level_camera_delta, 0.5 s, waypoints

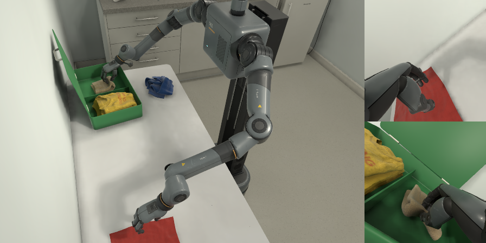R -403 1063 1414, -16 98 -8, -89 -18 -43, 7, tips 16 38 122, 25 61 124, 6 62 124, -14 58 122. L -78 1015 487, 0 100 0, 94 0 33, 46, tips 17 -16 124, 26 -78 125, 6 -78 125, -15 -78 121. Base. Camera 1106, 4 70 71, 100 -5 0

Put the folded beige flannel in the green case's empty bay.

R511501505506500486493t502512496i499492497m500496498r500500499 L501500500500499501501t500500500i500502500m500501500r500500500 B500500500
